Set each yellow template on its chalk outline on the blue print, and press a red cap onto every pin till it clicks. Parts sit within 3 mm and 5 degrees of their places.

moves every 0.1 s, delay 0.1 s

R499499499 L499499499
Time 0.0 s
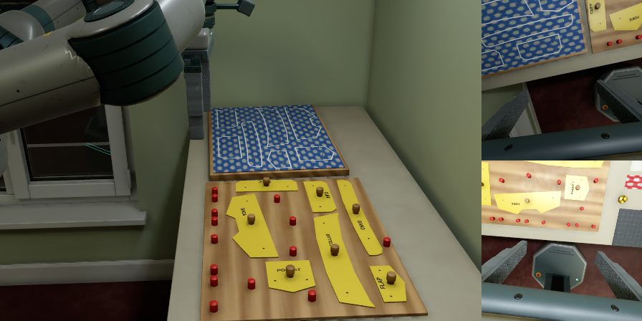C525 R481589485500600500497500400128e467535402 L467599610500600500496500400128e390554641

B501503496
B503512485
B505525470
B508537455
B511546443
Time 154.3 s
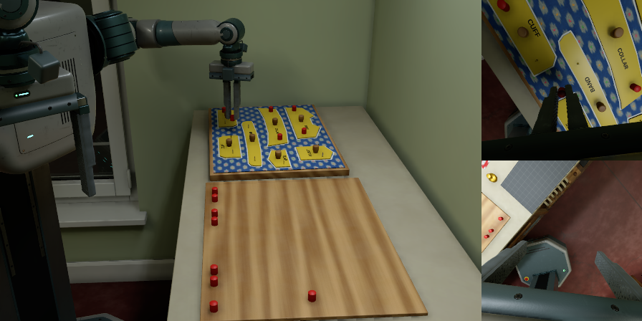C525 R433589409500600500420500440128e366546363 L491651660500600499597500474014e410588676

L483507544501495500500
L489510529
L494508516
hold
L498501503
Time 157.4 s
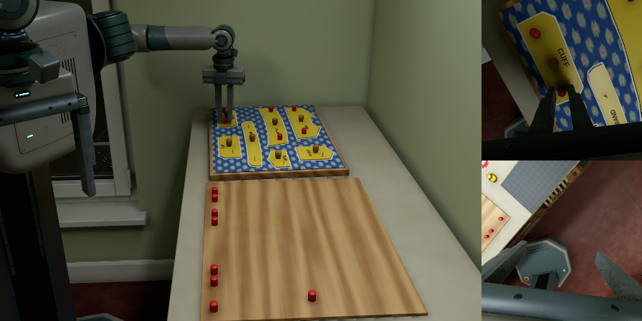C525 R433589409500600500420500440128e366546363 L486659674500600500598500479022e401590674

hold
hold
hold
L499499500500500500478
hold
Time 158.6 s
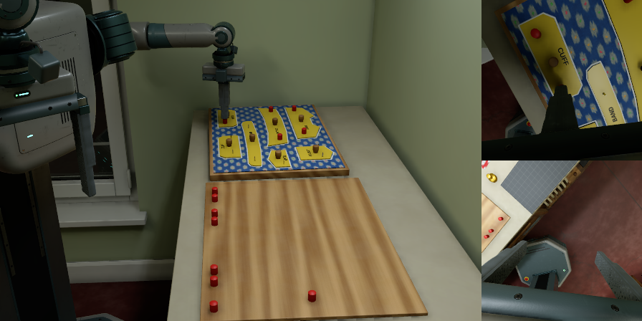C525 R433589409500600500420500439128e366546363 L486657674500600500598500479000e401589674

L499516500e499509498
L499518500
hold
hold
hold
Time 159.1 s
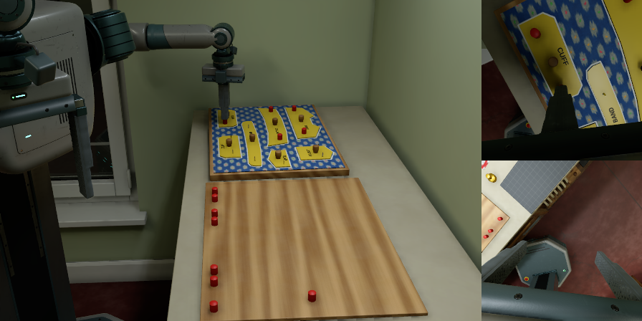C525 R432589408500600500420500439128e366546363 L486658674501600501598500479000e401590674

hold
L498508501
L499500500499500500524
L503492497
L510485491499502500500e510496503
L522481480499504500500e524495506
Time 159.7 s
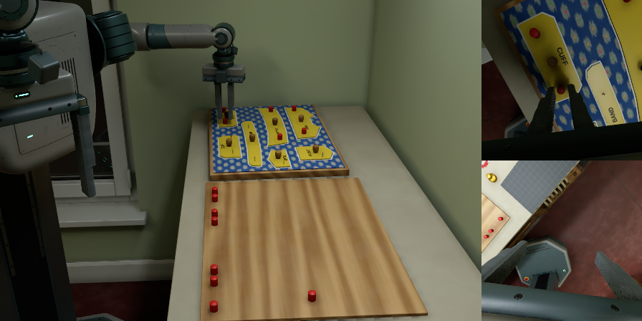C525 R433589409500600500420500440128e366546363 L487657673500600501598500479024e401590674

L534482468500508500500e538494508
L546488454500511500500e554496508
L554493443500514500500e565495507
L556497434500516500500e571493505
L554498429500517500500e574490502
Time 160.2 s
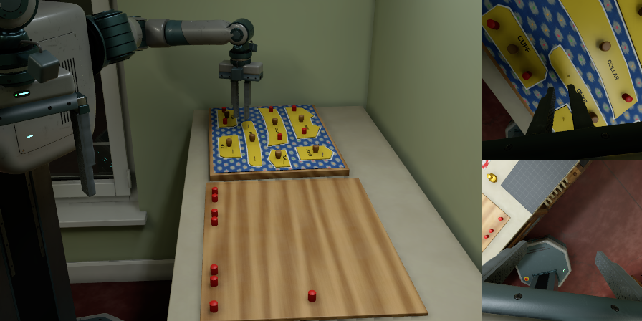C525 R433588409500600500420500440128e366546363 L502652658500600500594500467024e416588677

L549498424499517500500e575488498
L544498421499517500500e578484493
L539499418499517499500e578483488
L533499415499517499500e579479483
L526499413499517499500e577477479
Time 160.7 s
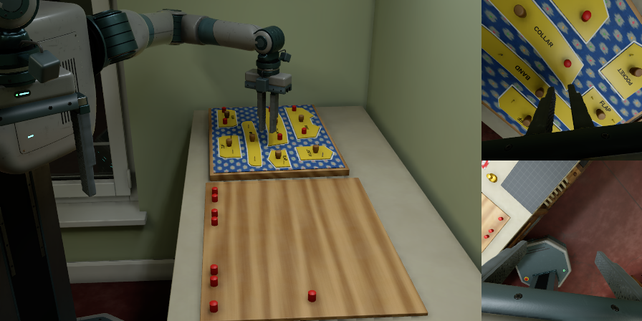C525 R433588409500600500420500439128e366546363 L520652628500600501584501446024e446583675

L519499411499517500500e579473473
L512499410499517500500
L506499408499517500500
L498499408499517500500
L490499408499518500500
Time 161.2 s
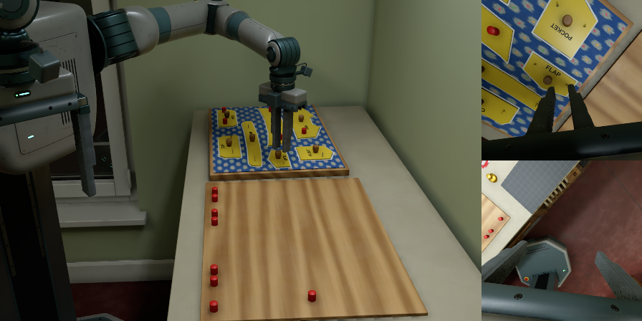C525 R433588409500600500420500439128e366546363 L526652593500600501570501429024e477572664

L482499410499518500500e570473442
L475499411499517500500
L466499415499517500500
L459499418499517500500
L451499422499517500500e554485423
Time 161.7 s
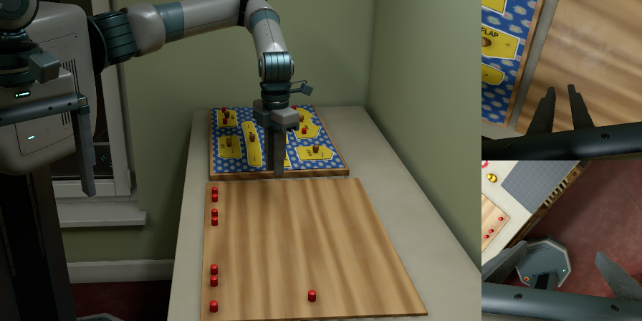C525 R433588409500600500420500440128e366546363 L518652559500600501551501414024e504562642

L445500426499517500500e550488418
L439501433499517500500e545490416
L436503441499516500500e538497414
L439506453499514501500e529504421
L446510464499511501500e522509432
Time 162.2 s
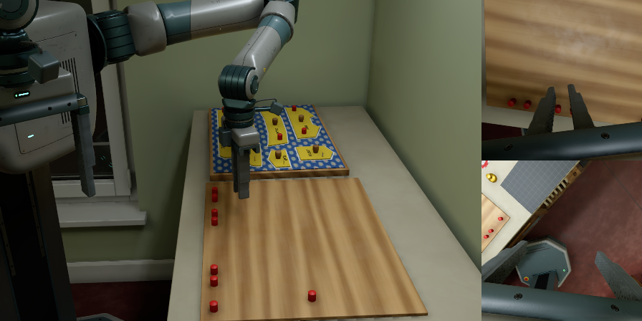C525 R433589409500600500420500439128e365546363 L496652532501600501531501405024e523557609

L460513477
L474515486499504501500
L486512494
hold
hold
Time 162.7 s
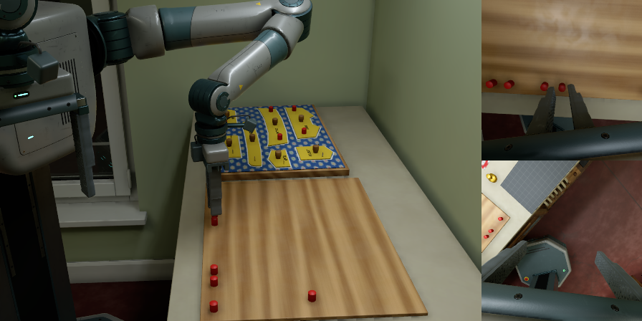C525 R432589409500600500420500439128e365546363 L483657524500600501523501403024e529561589

L499500500499500500500
hold
hold
L500506501
L500512501
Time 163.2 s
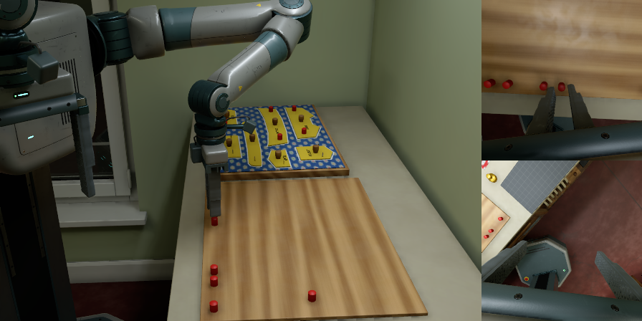C525 R432589409500600500420500440128e365546363 L483658524500600500523500403024e529562589

L500517501
L499517501
L499513501
L499509501
hold
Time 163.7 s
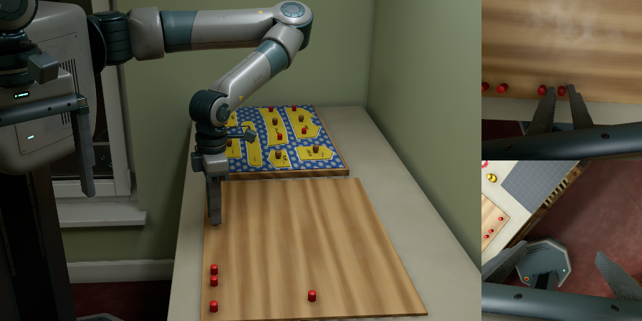C525 R433589409500600500420500440128e365546363 L483664524500600500523500403024e529566589

L500502501500501499476
L500500500
hold
L499500500500500500500
L499498501
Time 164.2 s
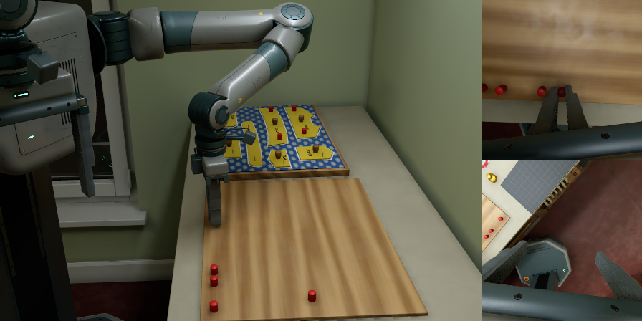C525 R432589409500600500420500439128e365546363 L483665524501600500522500402014e529567588

L499490501
L501481501e499484503
L507471503500498500500e497474510
L517467507500496500500
L535469516500492500500
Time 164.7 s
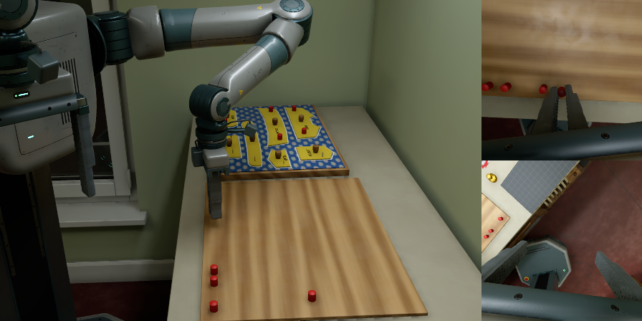C525 R432589409500600500420500439128e365546363 L484659524500600500523500403014e529564589

L553474526500487500500
L566483537500484500500
L573489545500482500500
L573495553500481499500e468502569
L572497560500480499500e465505565
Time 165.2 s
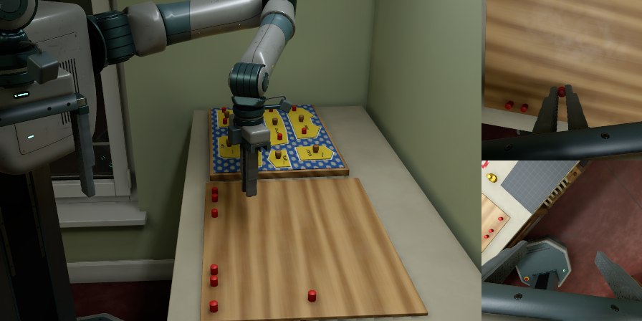C525 R432589409500600500420500439128e365546363 L506651535500600500540500409014e522557612

L567499566501480499500e464507561
L563500570501480499500e464510554
L558499574501480499500e464511549
L553499578501480499500e464512544
L547499582501480499500e462513543
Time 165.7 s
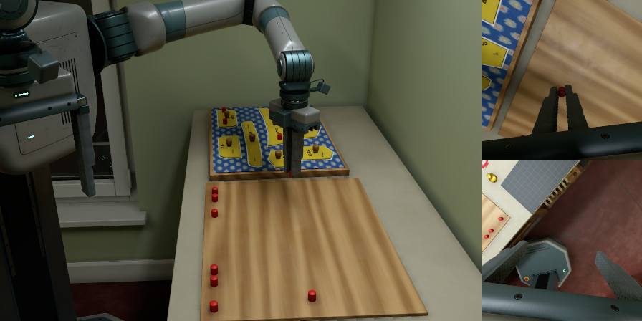C525 R433588409500600500420500440128e365546363 L533650560500600499563500423014e508560637

L543500585501480499500e463514538
L537500586501480499500e464514535
L532500588501480500500
L526500588501480500500
L521501585501480500500
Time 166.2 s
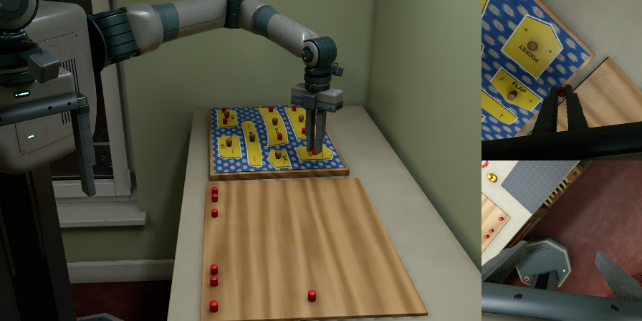C525 R433588409500600500420500440128e365546363 L549651593500600499582500442014e493566653

L515503577501482499500
L511505565501485499500
L506508547501490499500
L503511530501494499500
L501509516
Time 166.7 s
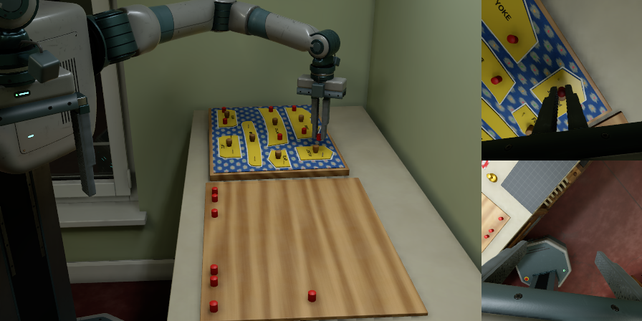C525 R433588409500600500420500440128e365546363 L555653619500600499592500461014e483570661

hold
hold
hold
hold
L498502499
L498505499
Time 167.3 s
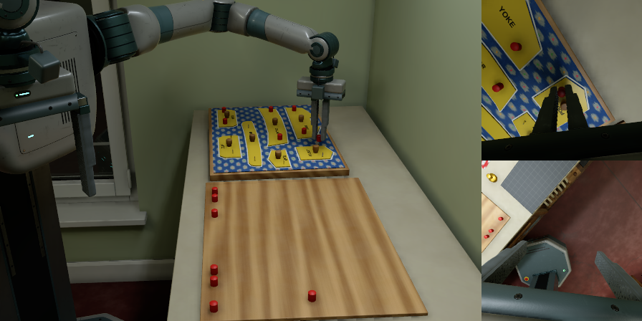C525 R433588409500600500420500439128e366546363 L556655622501600500593499462014e482570661

L498509499
L499510499
L499510499
L499508500
L499505500
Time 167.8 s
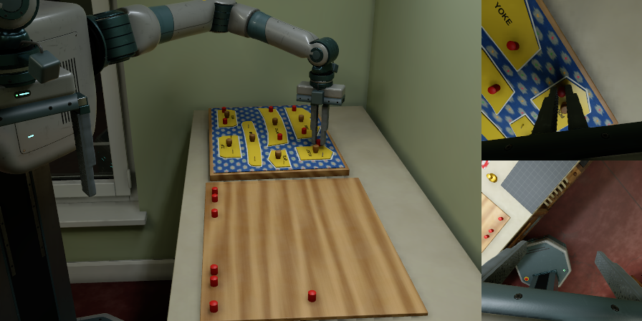C525 R433588409500600500420500439128e365546363 L556659622500600500593500462014e482570661

L499502500500500500510
L499500500500500500508
hold
hold
L498498499
L498492499
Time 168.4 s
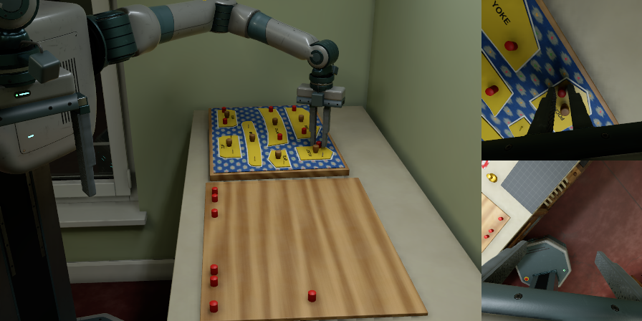C525 R433588409500600500420500439128e365546363 L556660622500600500593500462022e483570661

L498487500
L499486500
L499490500
hold
hold
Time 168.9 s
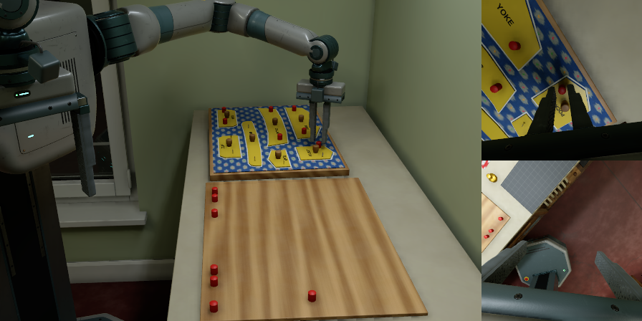C525 R433588409500600500420500440128e365546363 L555657622501600500593499462022e482570661

hold
L499498500500500500478
hold
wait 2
L499501499
L499505499
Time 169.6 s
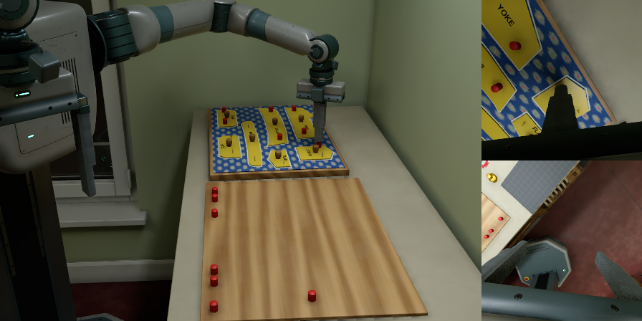C525 R433588409500600500420500439128e365546363 L555656622500600500593500462000e482570661

L499509500
L499511500
L499514500
L499516501
L499517501
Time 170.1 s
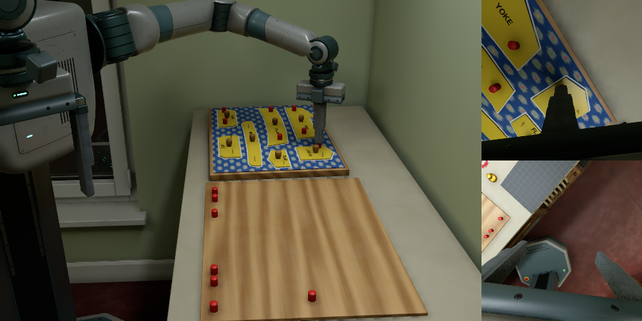C525 R432588409500600500420500439128e366546363 L556657622501600500593499462000e483570661

hold
hold
hold
L499508501
L498499500500500501524
L498491495
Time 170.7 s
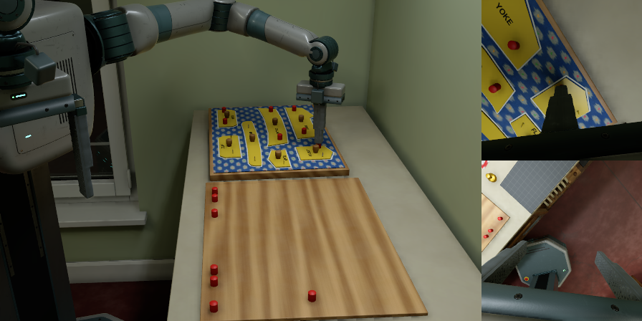C525 R432589408500600500420500439128e366546363 L556658622501600501593499462000e483570660

L496484486499501500500
L494478469499503499500
L491481452500505499500
L490488433500508500500
Re500500500 L489494420500509500500e537485473
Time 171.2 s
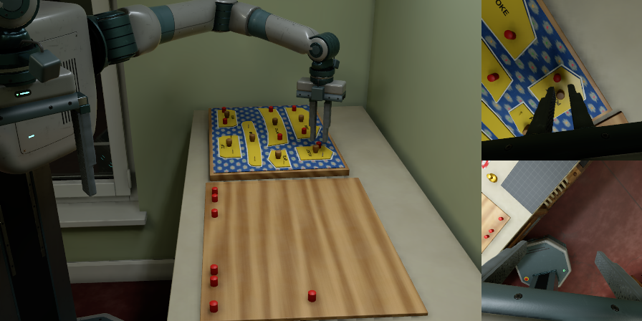C525 R433588409500600499420500440128e365546363 L554653614501600500592499460024e484569660

L488497413500510501500
L487497410500511500500
L486497408500511500500
L485498408499511500500
L485499408499511500500e549482441
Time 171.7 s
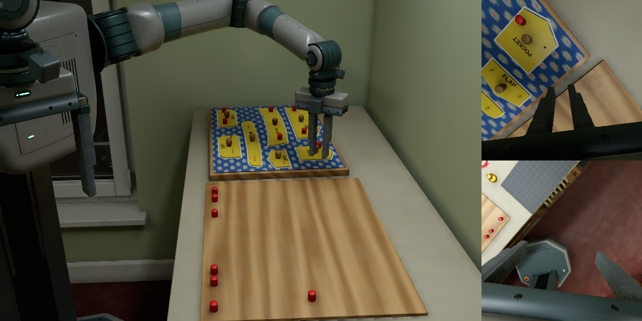C525 R433588409500600500420500440128e365546363 L550652582501600501586500448024e499563647

L486500408499512501500
L486499408499512500500
L486499408499511500500
L486499408499511500500e539491420
L486499408499511500500
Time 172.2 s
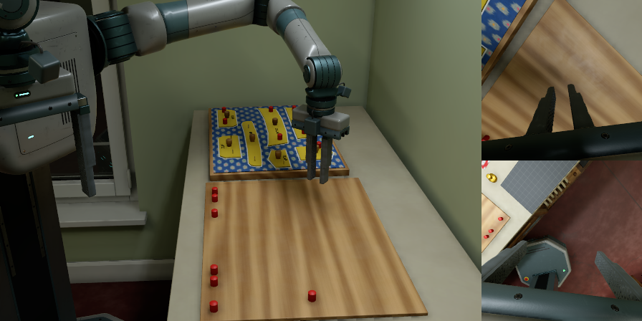C525 R433589409500600500420500439128e365546363 L544652546500600501577500436024e517558622

L487499408499511500500
L487499408499511500500
L486500408499511500500e519500411
L486499408499511500500e513500410
L486499408499511500500
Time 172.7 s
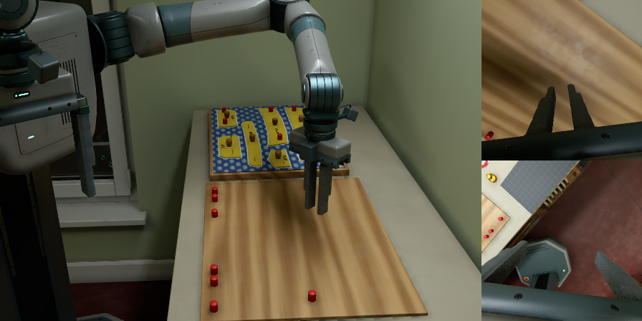C525 R433589409500600500420500439128e365546363 L539652510500600501566501425024e528556589

L486499408499511500500
L487501411499511500500
L487503414499511500500e492511414
L489507425500510500500
L490509436499508499500
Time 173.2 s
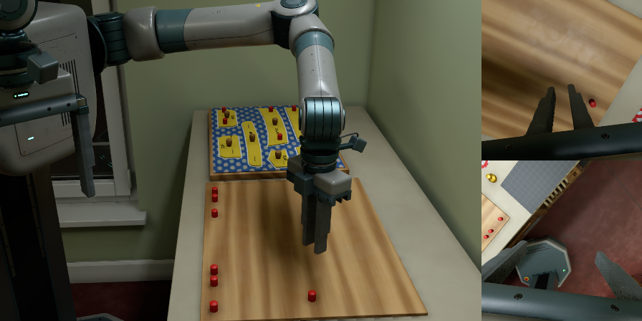C525 R432589408500600500420500440128e365546363 L533652475500600501554501416024e529558555

L493513456499506499500
L496515473
L498512487
hold
hold
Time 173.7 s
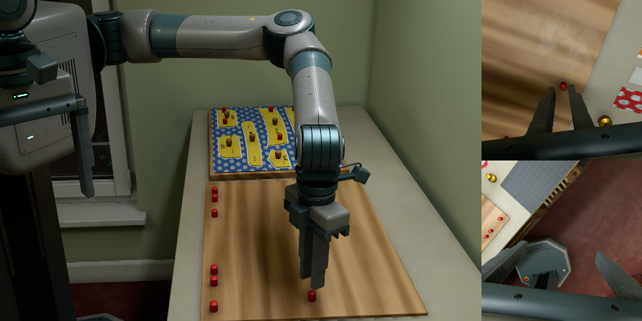C525 R432589408500600500420500440128e365546363 L530657457500600501548501412024e525563537

hold
hold
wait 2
L500499503
L500499503
L500499503
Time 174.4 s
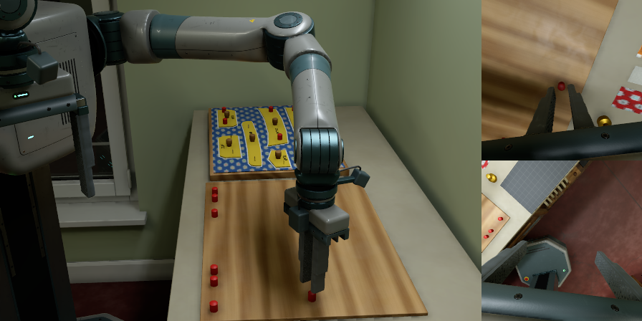C525 R432589408500600500420500440128e365546363 L530658456500600500547500412024e525563537

hold
hold
hold
L500506501
L501512501500501500500
L501517501
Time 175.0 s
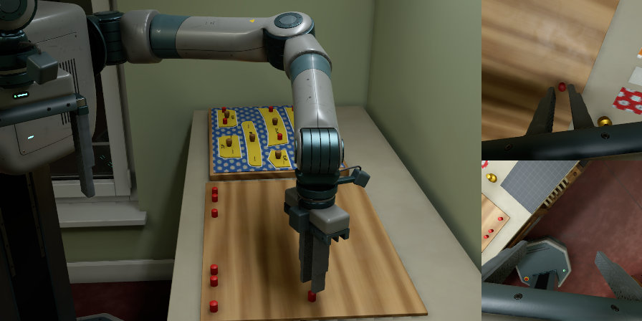C525 R432589408500600500420500439128e365546363 L531659456500600500547500412024e525563537

L501516501
L500512501
L500509501
hold
L500502502500500500476
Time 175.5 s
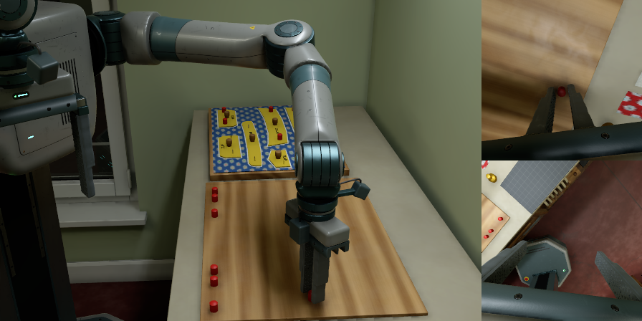C525 R432589408500600500420500439128e365546363 L531664456500600500547500412024e524567536

hold
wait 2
L499498501
L499491501
L500481502e500489501
L501471508499499500500e502480507
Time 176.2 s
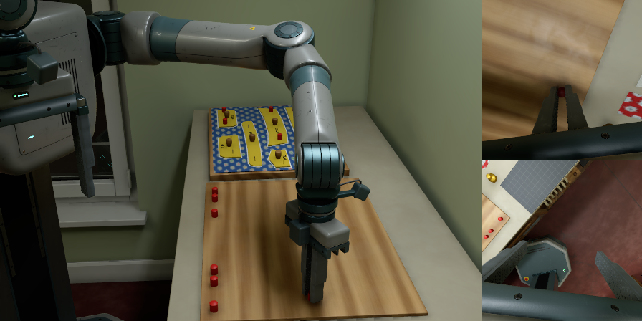C525 R432589408500600500420500440128e365546363 L531664456500600501547501412014e524568536

L502466518499497500500e505478519
L505468537500493500500e508477535
L507473555500490501500e511481553
L510482573500486501500e511483567
L512489583500484501500
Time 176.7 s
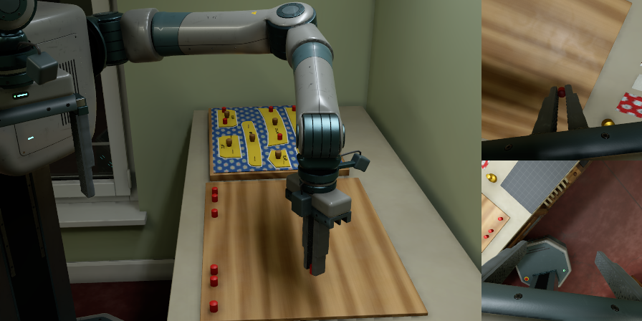C525 R432589408500600500420500439128e365546363 L533653465500600500552500414014e527559546

L512495589500482501500
L512497590501482500500
L512498591501482500500e495497582
L512499591501482500500e490498581
L513499591501482501500e485499581
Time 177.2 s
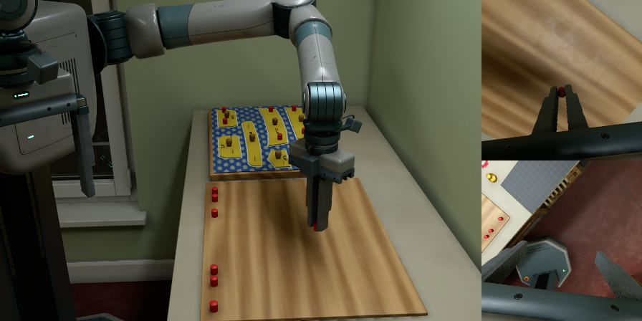C525 R432589409500600500420500440128e365546363 L538651498500600500570500428014e529555579

L512500591501482501500e480502581
L512500591500482501500e476505577
L512499591500482500500e471506576
L512499591501482500500e467509574
L512499591501481500500e464510569
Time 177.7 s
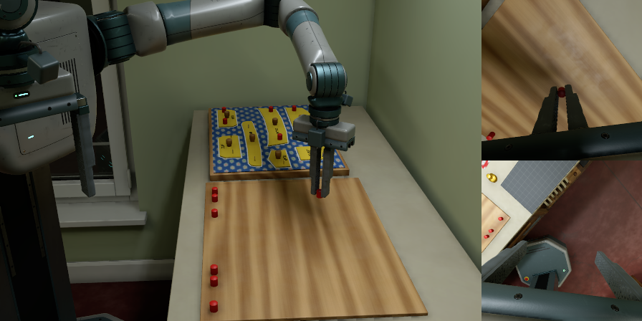C525 R433589409500600500420500440128e365546363 L544651533499600499585500447014e522556611

L512500590501481500500e462511564
L512500590501482500500e458512562
L512499590501482500500e457515557
L512500590501482500500e457516551
L512500588501482500500e459515544
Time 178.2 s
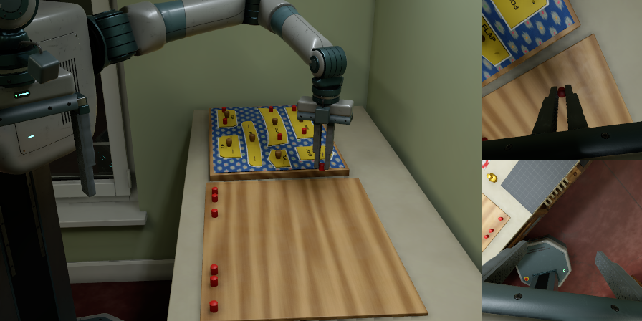C525 R433589409500600500420500439128e365546363 L550651568499600499595500470014e507560638

L511501584501483500500e462513537
L509503573501485500500
L508505561501487500500
L505509544501491499500
L503510529
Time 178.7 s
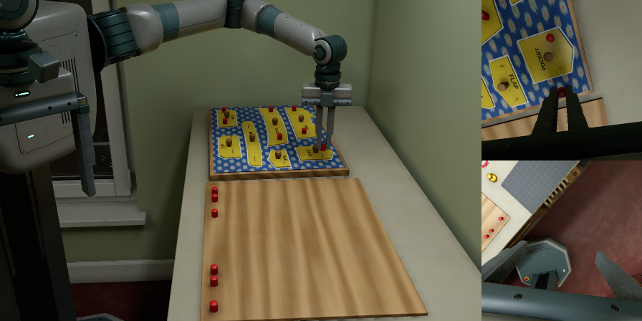C525 R433588409500600500420500440128e365546363 L555652599499600499600501492014e493566653

L501509515
hold
hold
hold
hold
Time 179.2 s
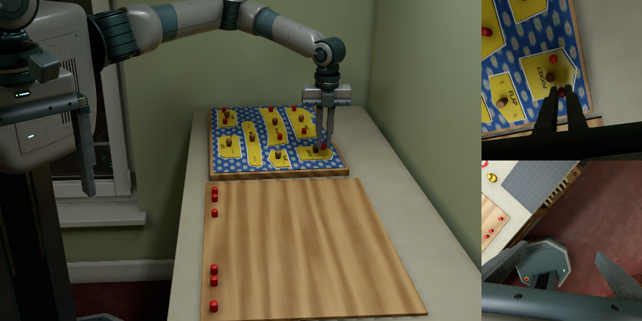C525 R433589409500600500420500440128e365546363 L557655607500600500600500496014e490567656

hold
hold
L498498499
L498498498
hold
hold
L499498499
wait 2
L499502500
L499506500
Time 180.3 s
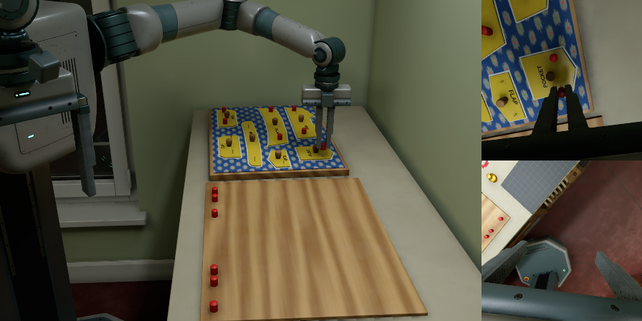C525 R433588409500600500420500439128e365546363 L557655606500600500600500496014e490567655

L499509500
L499511500
L499510500
L499509500
L499506500
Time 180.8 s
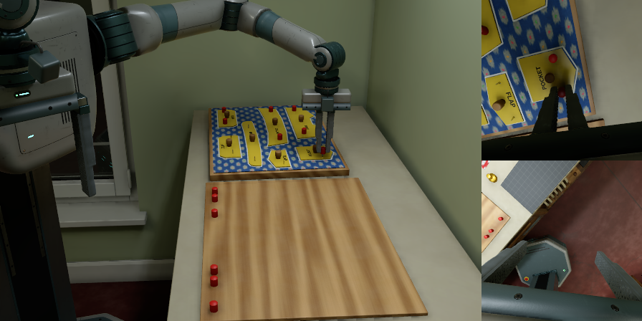C525 R433588409500600500420500440128e365546363 L557658606500600500600500496014e491568655

L499503500500500500510
L499500500500500500508
hold
hold
L499497500
L499492499
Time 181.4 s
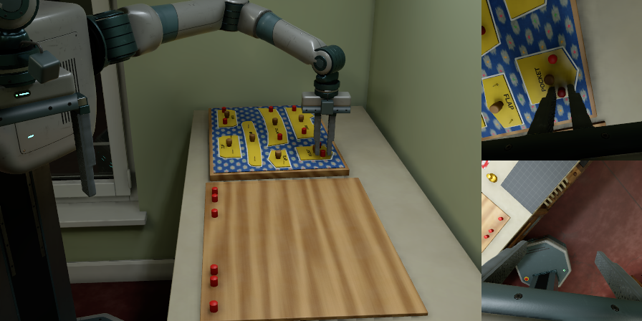C525 R433588409500600500420500439128e365546363 L557660606500600500600500496022e491568655

L499487499
L498486499
hold
L498494500
hold
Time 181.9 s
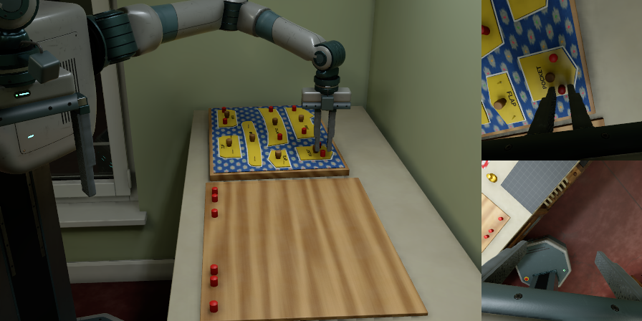C525 R433588409500600500420500440128e365546363 L556657606500600500600500496022e490568655

hold
L499498500500500500478
hold
hold
hold
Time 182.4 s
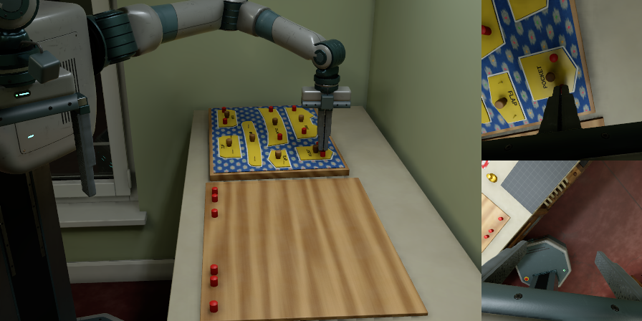C525 R433588409500600500420500440128e365546363 L556656606500600500600500496000e490568655

L499500500
L499503500
L499507500
L499510500
L499512500
L499515500
